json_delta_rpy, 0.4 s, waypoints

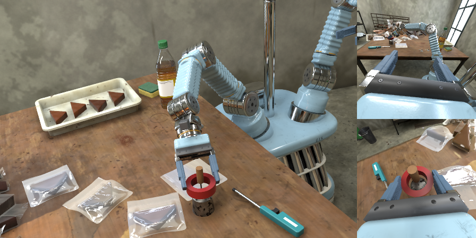R 564 -635 95, 79 -21 -57, -26 -97 0, 77. L 326 78 259, -13 -99 -9, -99 13 -9, 94. Camera 1322 -956 759, -81 30 -49, 41 91 -11

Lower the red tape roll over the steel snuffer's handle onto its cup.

{"right": {"position": {"x": -0.1, "y": 0.0, "z": -18.0}, "grip": 0.72}, "left": {"position": {"x": -0.7, "y": 1.1, "z": 0.1}, "rotation": {"roll": -0.1, "pitch": -0.1, "yaw": 0.1}}}
